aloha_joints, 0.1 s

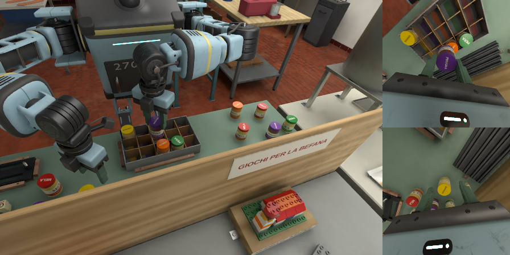R joints 122 38 -97 90 -83 89 -83, 550 -213 126, 0 0 -100, 71 70 0, 61. L joints 125 12 -90 94 101 -91 38, 448 -12 169, 0 0 -100, 71 71 0, 44. Torso joints 434. Base. Camera 917 -95 631, -64 28 -72, 35 94 6
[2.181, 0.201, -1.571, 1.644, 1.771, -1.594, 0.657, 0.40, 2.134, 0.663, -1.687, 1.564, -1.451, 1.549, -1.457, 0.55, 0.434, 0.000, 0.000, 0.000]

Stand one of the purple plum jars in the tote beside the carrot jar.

[2.160, 0.108, -1.577, 1.531, 1.747, -1.586, 0.636, 0.32, 2.110, 0.699, -1.693, 1.534, -1.472, 1.534, -1.516, 0.55, 0.434, 0.000, 0.000, 0.000]
